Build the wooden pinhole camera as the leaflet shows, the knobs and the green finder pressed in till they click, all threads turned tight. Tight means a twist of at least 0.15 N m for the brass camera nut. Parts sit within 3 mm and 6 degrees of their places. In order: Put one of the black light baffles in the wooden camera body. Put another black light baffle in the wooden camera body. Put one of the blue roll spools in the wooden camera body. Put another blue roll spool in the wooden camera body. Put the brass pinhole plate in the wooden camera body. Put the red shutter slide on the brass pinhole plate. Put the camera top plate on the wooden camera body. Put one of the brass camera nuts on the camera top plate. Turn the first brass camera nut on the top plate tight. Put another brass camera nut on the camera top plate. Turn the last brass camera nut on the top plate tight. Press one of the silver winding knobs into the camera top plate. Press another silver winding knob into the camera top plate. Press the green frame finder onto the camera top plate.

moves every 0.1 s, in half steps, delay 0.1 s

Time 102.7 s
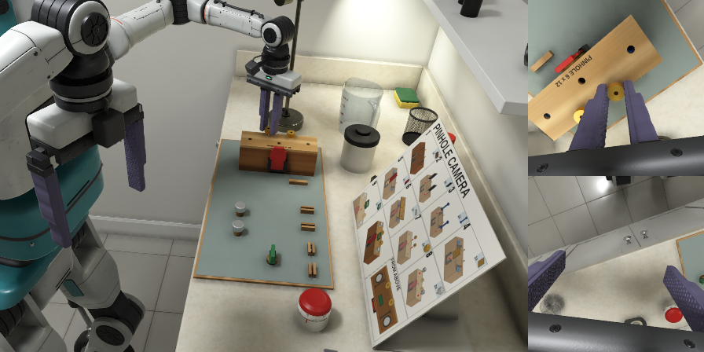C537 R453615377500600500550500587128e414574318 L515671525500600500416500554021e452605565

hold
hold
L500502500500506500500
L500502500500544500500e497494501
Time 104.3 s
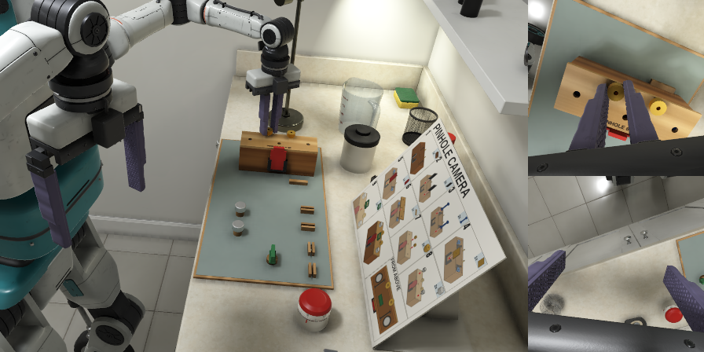C537 R453615377500600500550500587128e414574318 L515671525500600500592500538021e451606565

L502502501500610500500
L501502503500610500500
L501502503500610500500
L500502500500610500500
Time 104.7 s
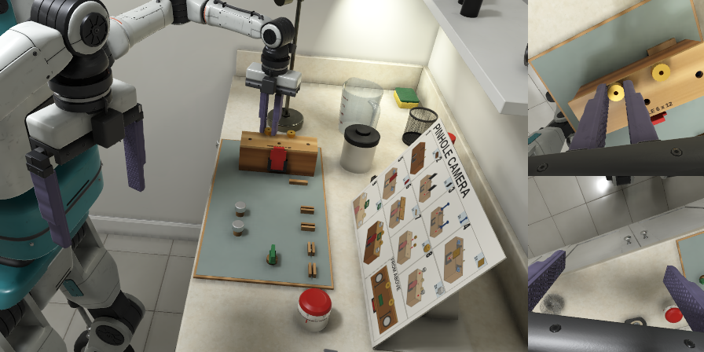C537 R453615377500600500550500587128e414574318 L515671525500600500591500458021e452605565

L500502500500610500500
L502502501500610500500e503496497
L502502501500610500500
L502502501500610500500
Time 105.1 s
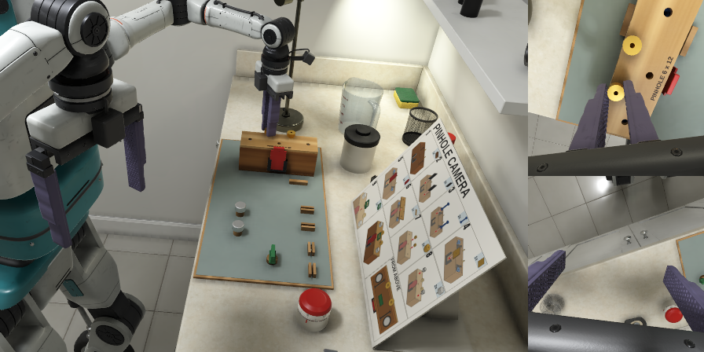C537 R453615377500600500550500587128e414574318 L515671525500600500531500405021e452606565

L502502501500602500510
L502502501500564500500
hold
L502502501500504500500
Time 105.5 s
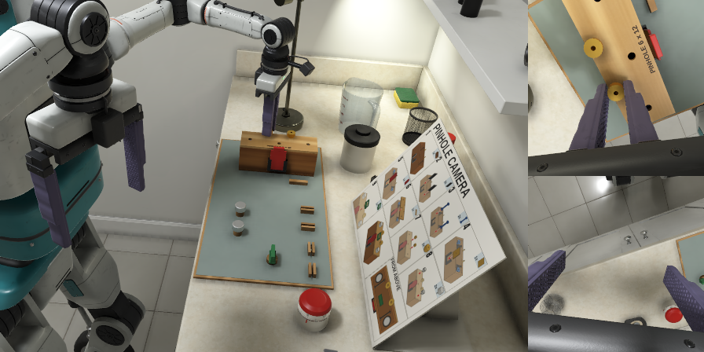C537 R453615377500600500550500587128e414574318 L515671525500600500464500407021e452606565

L500502500
hold
L500500500500490500500
L500500500500450500500
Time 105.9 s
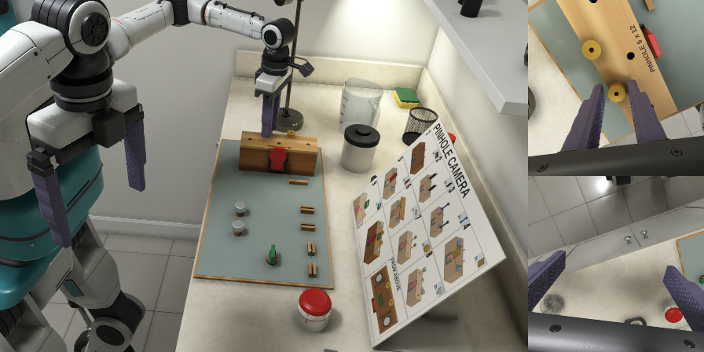C537 R453615377500600500550500587128e414574318 L515671525500600500462500407031e452606565

L500500500500406500500e497496501
L498500499500386500500
L500498500500382500500
L500500500500380500500
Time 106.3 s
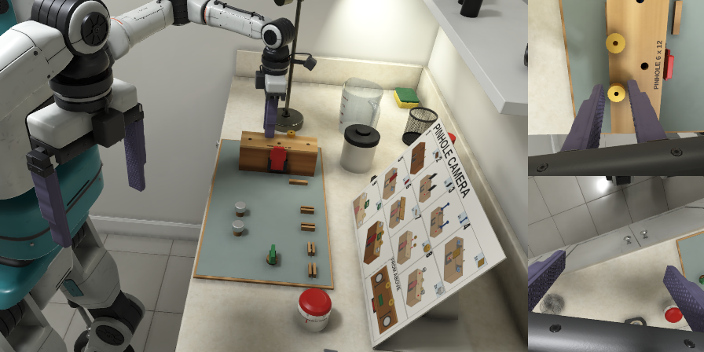C537 R453615377500600500550500587128e414574318 L515671525500600500530500405031e452606565

L500500500500380500500e501492498
L500500500502382501500
L500498500500382500500
L500500500500380500500
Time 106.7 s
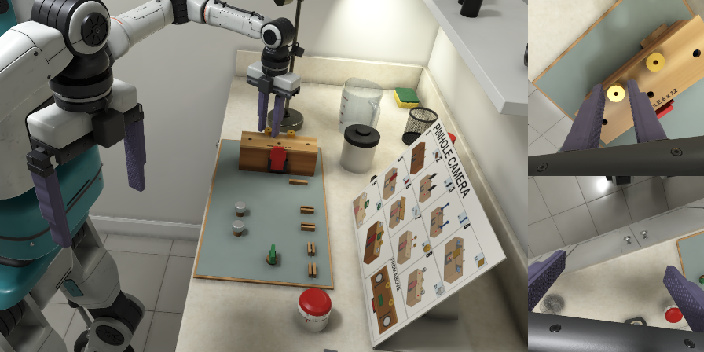C537 R453615377500600500550500587128e414574318 L515671525500600500589500454031e452605565

L500500500500380500500
L500500500500382500500
L500500500500382500500e497496501
L500500500500380500500
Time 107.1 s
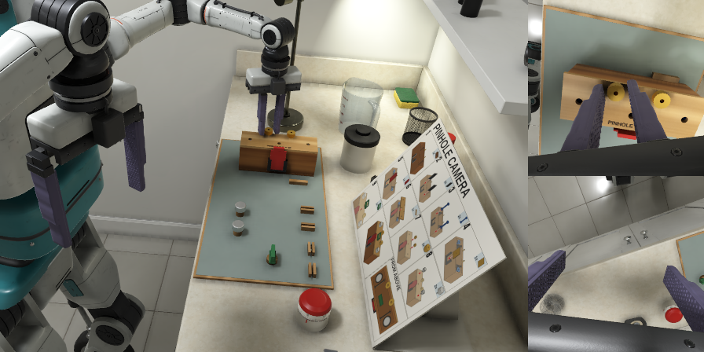C537 R453615377500600500550500587128e414574318 L515671525500600500592500540031e452606565

L500498500500380500500
L500500500499382502500
L500500500499382502500
L500500500500380500500e501494498
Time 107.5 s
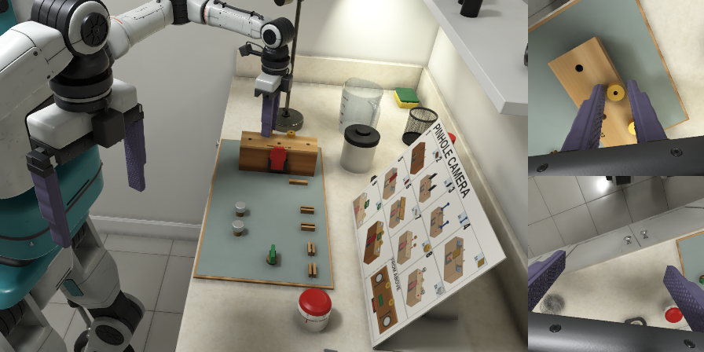C537 R453615377500600500550500587128e414574318 L515671525500600500527500596031e452606565

L500500500500380500500
L500498500500382500500
L500500500500382500500
L500500500500380500500
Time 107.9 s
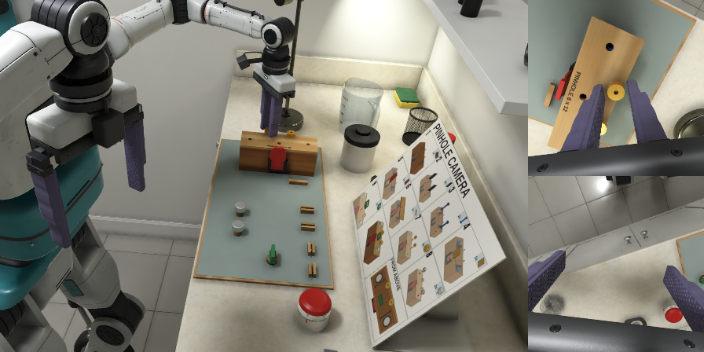C537 R453615377500600500550500587128e414574318 L515671525500600500433500574031e452605565

L500500500500380500500e495494502
L500500500500382500500
L500498500500382500500
L500500500500380500500
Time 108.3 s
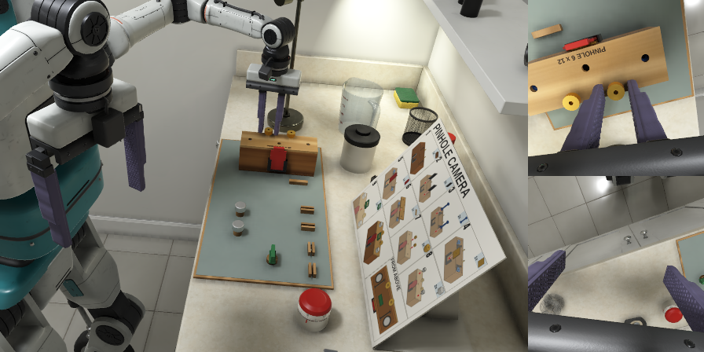C537 R453615377500600500550500587128e414574318 L515671525500600500400500506031e452605565

L500500500500388500470
L500500500500430500500
L500500500
hold
